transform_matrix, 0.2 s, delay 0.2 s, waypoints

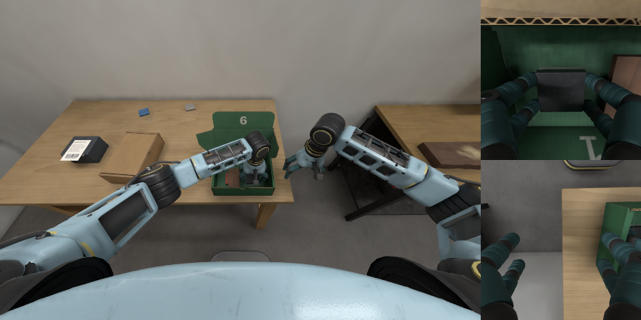R 419 -226 974, 0 0 -100, 0 100 0, 92, tips 19 -54 131, 19 54 131, -19 54 131, -19 -54 131. L 449 -55 879, 0 0 -100, 1 100 0, 50, tips 18 33 130, 19 -33 131, -19 -32 131, -19 34 131. Base. Head 0 56. Camera 125 -2 1495, 56 0 -83, 0 -100 0
right matrix: -1.000 0.004 0.001 0.419 0.004 1.000 -0.001 -0.226 -0.001 -0.001 -1.000 0.974; gripper: 0.092; thumb: 0.019 -0.054 0.131; index: 0.019 0.054 0.131; middle: -0.019 0.054 0.131; ring: -0.019 -0.054 0.131
left matrix: -1.000 0.008 0.001 0.449 0.008 1.000 0.003 -0.055 -0.001 0.003 -1.000 0.879; gripper: 0.050; thumb: 0.018 0.033 0.130; index: 0.019 -0.033 0.131; middle: -0.019 -0.032 0.131; ring: -0.019 0.034 0.131
base: 0.000 0.000 0.000
head: -0.001 0.978

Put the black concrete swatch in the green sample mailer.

right matrix: -1.000 0.011 0.000 0.419 0.011 1.000 0.000 -0.226 0.000 0.000 -1.000 0.974; gripper: 0.065; thumb: 0.019 -0.039 0.131; index: 0.019 0.040 0.131; middle: -0.019 0.041 0.131; ring: -0.019 -0.040 0.131
left matrix: -1.000 0.017 0.002 0.449 0.017 1.000 -0.003 -0.055 -0.002 -0.003 -1.000 0.879; gripper: 0.051; thumb: 0.018 0.035 0.130; index: 0.019 -0.035 0.131; middle: -0.019 -0.034 0.131; ring: -0.019 0.036 0.131
base: 0.001 0.001 0.001
head: -0.003 0.976
